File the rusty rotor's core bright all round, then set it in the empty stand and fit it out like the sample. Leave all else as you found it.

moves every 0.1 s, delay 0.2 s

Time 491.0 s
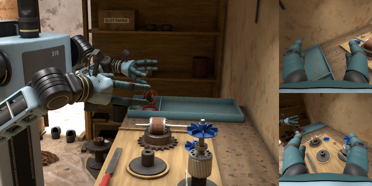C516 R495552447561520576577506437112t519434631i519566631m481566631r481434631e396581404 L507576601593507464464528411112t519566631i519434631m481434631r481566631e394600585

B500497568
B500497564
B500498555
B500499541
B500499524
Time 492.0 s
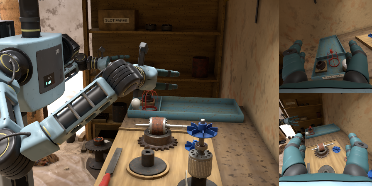C516 R511552476538520590592506460112t519434631i519566631m481566631r481434631e428581407 L481576628599507491489528405112t519566631i519434631m481434631r481566631e377600581

hold
R495505497496499501500t500511500i500490500m500490500r500510500 L510500499505501500500t500489500i500511500m500511500r500489500
R491511494492498502500t500512500i500488500m500488500r500512500 L523501497510502501500t500488500i500512500m500512500r500488500
R485519490486497503500t500511500i500489500m500489500r500511500 L542501494517503502500t500489500i500512500m500512500r500488500
R482525487481496504500t500510499i500490499m500490499r500510499 L554500492522504502500t500490500i500511500m500511500r500489500
R478531484477494506500t500511500i500489500m500489500r500511500 L563497488529505501500t500495501i500507501m500507501r500493501
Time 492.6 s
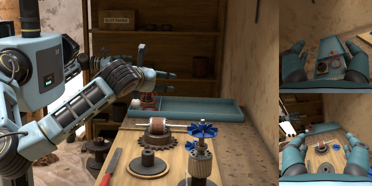C516 R509556474536528589592504461094t519445631i519556632m481556632r481444632e426579405 L488577627599509490487537408094t519555631i519444631m481444631r481556631e380601587

R476534482475494506500t500511500i500489500m500489500r500511500 L567494484533505499500t500480500i500529500m500529500r500471500
R474536481473493507500t500512500i500488500m500488500r500512500 L567489478537505497500t500496500i500506500m500506500r500494500
R474537481473493507500t500512500i500489500m500489500r500511500 L566485474540505494500t500481498i500529496m500529496r500471496
R474537481473493507500t500511500i500489500m500489500r500511500 L562483469544505492500t500508499i500489498m500489498r500511498
R474537481473494507500t500505500i500490500m500490500r500510500 L559482465546506489500
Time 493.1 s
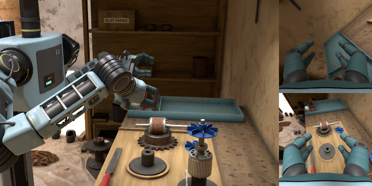C516 R499572466525561575595499469063t519462631i519541631m481541631r481459631e421572400 L516574620598514488482576438061t519541632i519463632m481463632r481537632e397603610

R473536481473494506500t500504500i500495500m500495500r500505500 L554482459548507487500
R473537482473494507500t500501500i500499500m500499500r500501500 L550484456549508485500
R473537482473493507500t500508498i500490498m500490498r500510498 L544488454550508483500i500496500m500496500r500504500
R474537482473493507500t500501500i500498500m500498500r500502500 L539492452550509482500
R474537482473493506500t500508499i500487498m500487498r500513498 L533496451549510481500
